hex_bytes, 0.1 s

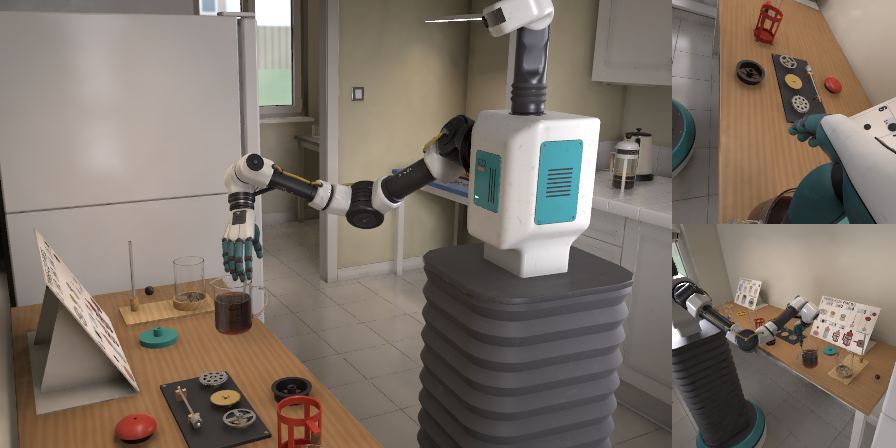R -194 509 1522, 17 98 4, -11 6 -99, 96, tips 15 -21 118, 21 114 119, 4 115 120, -13 115 117, -28 113 96. Base. Camera 686, 0 26 97, 100 -1 0

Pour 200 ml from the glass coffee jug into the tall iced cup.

7F87D080D7F08037FD0008008008008008008008008008008008008008008008007FD7F7801
